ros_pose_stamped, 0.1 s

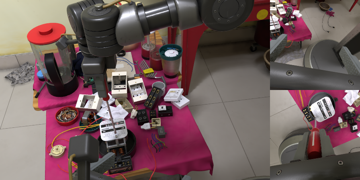R 447 -308 295, 0 0 -100, -17 -99 0, 20. L 369 45 428, -45 -74 -49, -87 50 5, 110. Camera 371 296 808, -1 -75 -66, -99 8 -9
right_pose: {position: {x: 0.4473, y: -0.3078, z: 0.2948}, orientation: {x: -0.996, y: 0.085, z: 0.000, w: 0.001}}
right_gripper: {position: 0.0202}
left_pose: {position: {x: 0.3687, y: 0.0453, z: 0.4282}, orientation: {x: 0.444, y: -0.741, z: 0.233, w: 0.446}}
left_gripper: {position: 0.1100}

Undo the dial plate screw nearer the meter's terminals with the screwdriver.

right_pose: {position: {x: 0.4468, y: -0.3075, z: 0.2892}, orientation: {x: -0.996, y: 0.090, z: 0.000, w: 0.000}}
right_gripper: {position: 0.0000}
left_pose: {position: {x: 0.3688, y: 0.0454, z: 0.4279}, orientation: {x: 0.444, y: -0.741, z: 0.233, w: 0.446}}
